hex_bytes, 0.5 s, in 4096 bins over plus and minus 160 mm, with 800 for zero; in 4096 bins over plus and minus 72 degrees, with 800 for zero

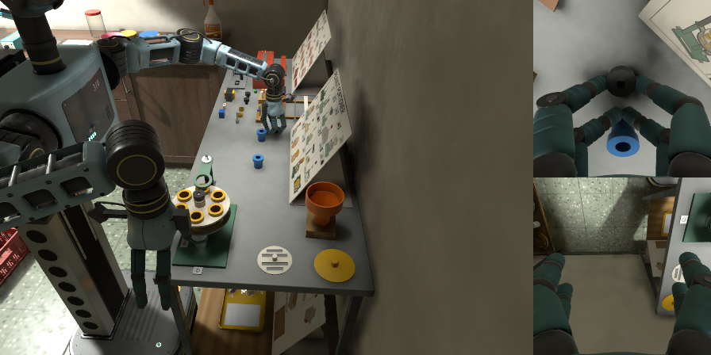R -162 484 360, 0 100 0, 6 0 100, 112, tips 19 -66 131, 19 66 131, -19 66 131, -19 -66 131. L 27 747 1181, -1 100 0, 56 0 -83, 23, tips 19 19 131, 19 -20 131, -19 -6 127, -19 7 127. Base. Camera 1631, 0 64 77, 100 0 0

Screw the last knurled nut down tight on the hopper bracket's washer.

8008008008008008000008008008008008008008008008008008008004E8A104E57FA80759BED5800800800800800800800800800800800800800800800
